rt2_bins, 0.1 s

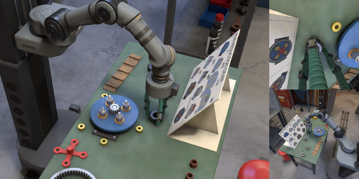R 625 -187 24, 0 0 -100, -51 -86 0, 55. Base. Camera 854 -1175 1135, -22 68 -70, 94 34 3

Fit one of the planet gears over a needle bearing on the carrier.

0 128 128 131 128 128 128 164 128 128 128
